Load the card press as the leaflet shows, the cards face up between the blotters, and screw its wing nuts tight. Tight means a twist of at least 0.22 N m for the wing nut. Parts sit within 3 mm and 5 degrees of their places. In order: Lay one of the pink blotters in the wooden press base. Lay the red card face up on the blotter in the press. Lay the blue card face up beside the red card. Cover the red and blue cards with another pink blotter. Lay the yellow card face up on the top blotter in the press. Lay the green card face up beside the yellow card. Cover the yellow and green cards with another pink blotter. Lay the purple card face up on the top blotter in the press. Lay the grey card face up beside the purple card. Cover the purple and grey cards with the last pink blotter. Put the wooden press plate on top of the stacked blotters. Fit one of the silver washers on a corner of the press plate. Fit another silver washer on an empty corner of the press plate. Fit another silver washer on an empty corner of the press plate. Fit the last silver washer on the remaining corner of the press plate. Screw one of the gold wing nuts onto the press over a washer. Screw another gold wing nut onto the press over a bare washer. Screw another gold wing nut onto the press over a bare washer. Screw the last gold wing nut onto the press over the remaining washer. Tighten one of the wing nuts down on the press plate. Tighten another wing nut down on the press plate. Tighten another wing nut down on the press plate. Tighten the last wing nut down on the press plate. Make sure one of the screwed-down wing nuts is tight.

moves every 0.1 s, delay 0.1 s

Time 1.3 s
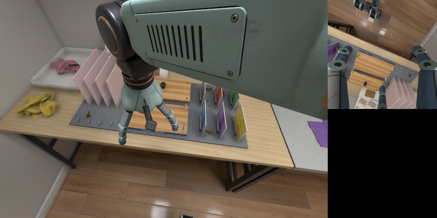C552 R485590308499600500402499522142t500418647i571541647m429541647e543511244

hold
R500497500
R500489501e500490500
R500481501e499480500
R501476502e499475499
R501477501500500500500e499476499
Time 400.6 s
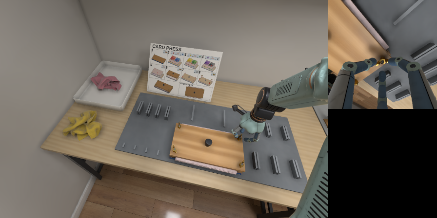C552 R589660336500600501594500533032t500476646i521512646m479512646e571532282

R500500500500444500500
R500500500500445500500
R500501500500444500500
R500500500499444500500
R500500500499443500500
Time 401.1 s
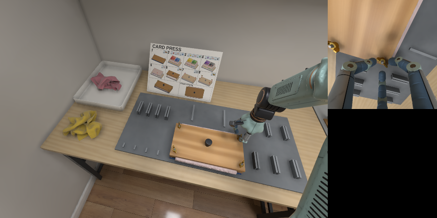C552 R589660336500600500528500596032t500476646i521512646m479512646e571532282

R500500500500444500500
R500500500500444500500
R500500500500444500500
R500502500500448500500
R500508500500467500500
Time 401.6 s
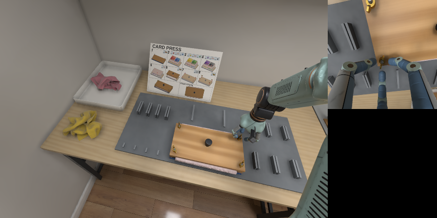C552 R589660336500600500424500565032t500476646i521512646m479512646e571532282

R500513500500488500500
R500512500
R500509500
R500505500
hold
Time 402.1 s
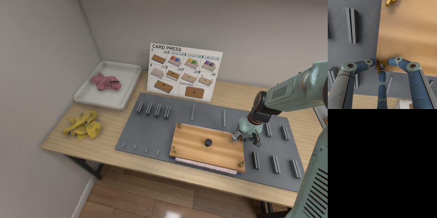C552 R589666336500600500418500557032t500476646i521512646m479512646e571535285

hold
Rt500503500i497498500m503499500
Rt500503499i496498498m505498498
Rt500502500i498499500m502499500
Rt500503499i496497498m505497498
R500502500t500500501i500500501m499500501
R500503500t500503499i496498498m504497498
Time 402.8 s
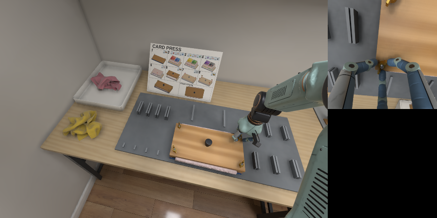C552 R589666336500600500418500557023t500480646i517510645m484510645e572535285

R500503500t500498501i502501501m498501501
R500503500t500499501i501501501
R500503500
hold
Rt500498501m498502501
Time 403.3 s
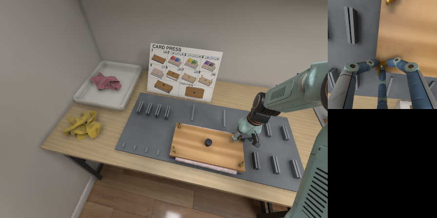C552 R589667336500600500418500557023t500481646i517510646m483510646e572536285

Ri502501501m497502501
Rt500497502i502501502m497502502
Rt500503501i498499501m502499501
Ri497498501
Rt500505500i496498500m504498500
R500503500t500506500i496497500m504497500
Rt500506500i496497500m504497500
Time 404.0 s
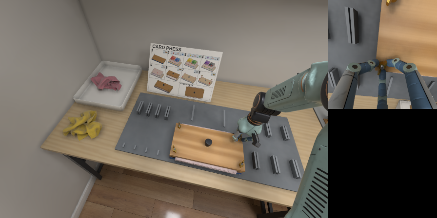C552 R589666336500600500418500557017t500484647i514509647m486509647e572535285

Rt500500499i496497500m499500500
Rt500500499i495496499
R499503500i494496499
hold
Ri495497500
Ri495496500
